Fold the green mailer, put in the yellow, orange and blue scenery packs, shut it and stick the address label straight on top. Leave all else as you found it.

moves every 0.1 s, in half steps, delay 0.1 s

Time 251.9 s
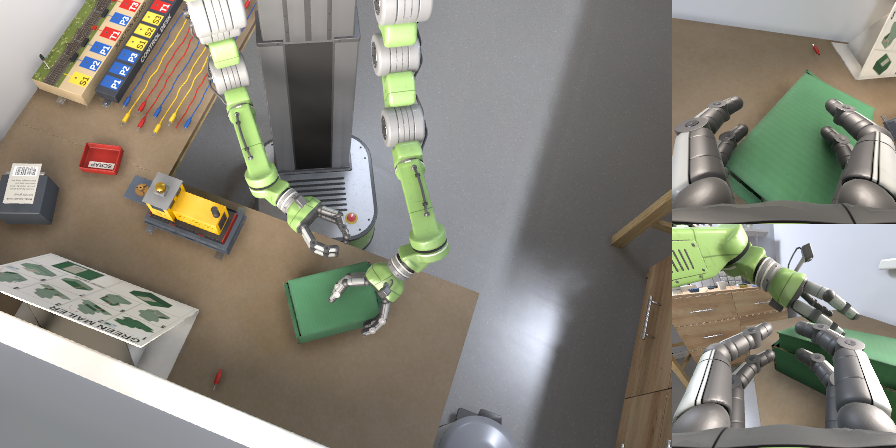C567 R508834377577505436436503423024t518480646i518520647m482521647r482480646e435820489 L515840336434556450428472563092t518554647i518446647m482447647r482555646e545807443

L498506507481500494500
L500488500488500496500r500496500
L502470493
R499498503 L502458489r500499500
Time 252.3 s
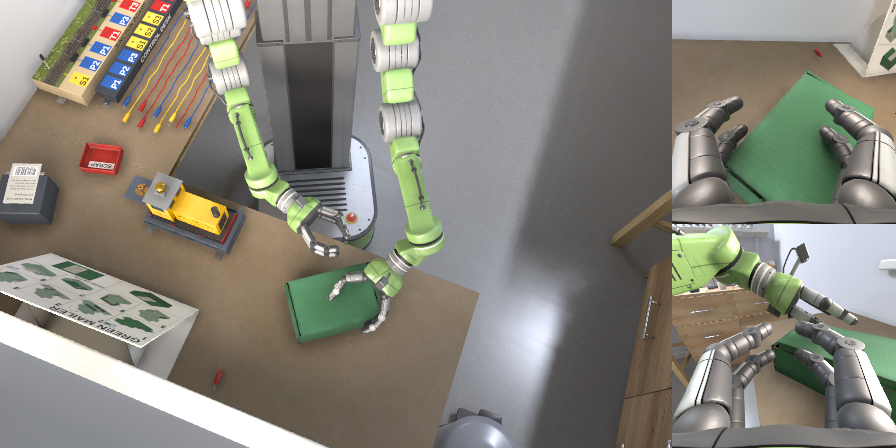C567 R508834376577505436436503423024t518480646i518520647m482520647r482480646e435820489 L515840337436552444427481566092t518554647i518446647m482447647r482553647e544810449

L501458491r500502500
L501472496
hold
hold
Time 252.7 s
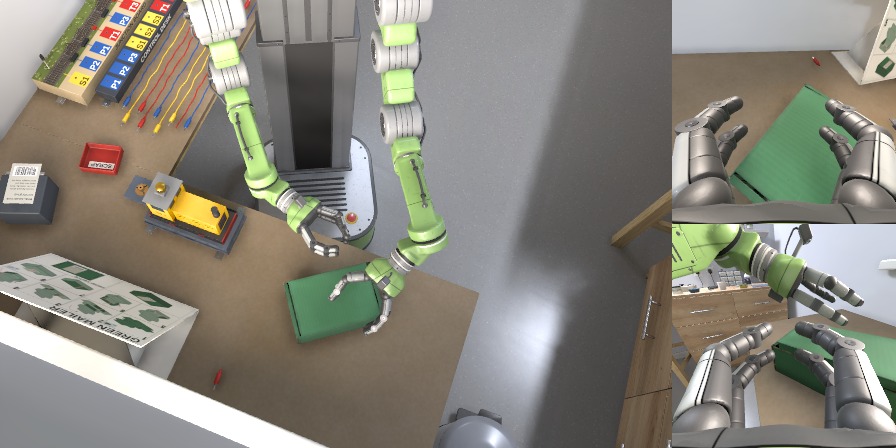C567 R508834377577504436436503423024t518480646i518520647m482520647r482480646e435820489 L516833335436552443427482566092t518554647i518446647m482447647r482553647e544808446

hold
hold
hold
L500500500
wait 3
R503498501 L503498503 B500500499
R507498502500498500500 L510498503 B500500497
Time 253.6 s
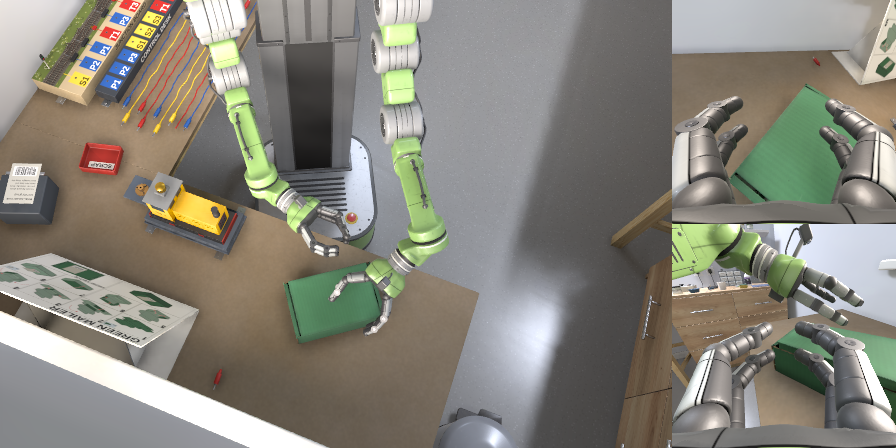C567 R508834377577504436436503423024t518480646i518520647m482520647r482480646e435820489 L516833335436552443427482566092t518554647i518446647m482447647r482553647e544808446

R512500504500496500500 L517498505500498500500 B500500493
R517500507500494500500 L524500506500496500500 B500500489
R524500506500494500500 L531500510500494500500 B500500485
R528498507500494500500 L538498512500492500500 B500500483
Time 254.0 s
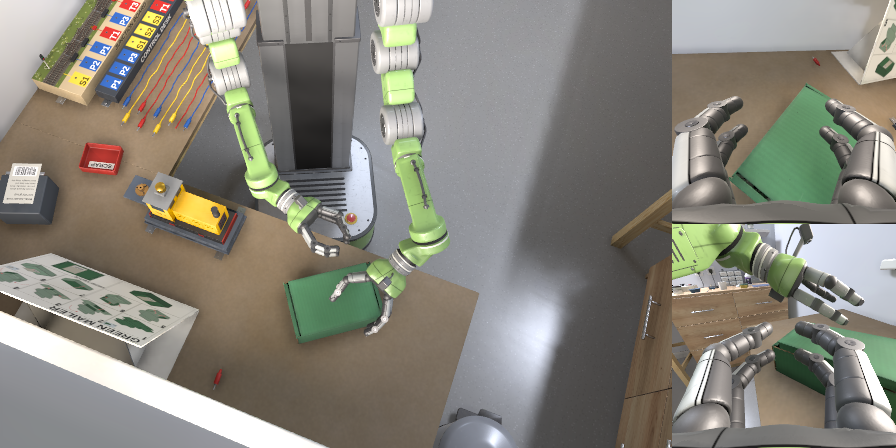C567 R508834377577505436436503423024t518480646i518520647m482520647r482480646e435820489 L516833334436552444427482566092t518554647i518446647m482447647r482553647e544808446

R531498508500492500500 L543498512500492500500 B500500480
R535498509500490500500 L546498511500492500500 B500500478
R537498508500490500500 L551498511500490500500 B500500477
R537500508500492500500 L551498511500490500500 B500500477
